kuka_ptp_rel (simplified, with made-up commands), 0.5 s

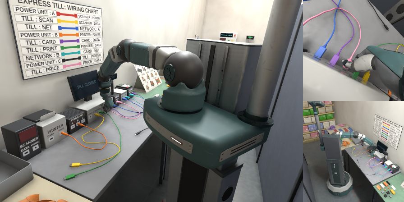R joints 89 80 45 58 158, 74 -672 842, 24 -50 -83, -32 77 -55, 0, tips 50 47 117, 20 45 119, 5 37 70. Torso joints 752. Base. Camera 433 398 1343, -52 -77 -36, -84 54 5

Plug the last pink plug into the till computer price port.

PTP_REL {A1 -0.08, A2 0.25, A3 -0.40, A4 0.15, A5 0.08}
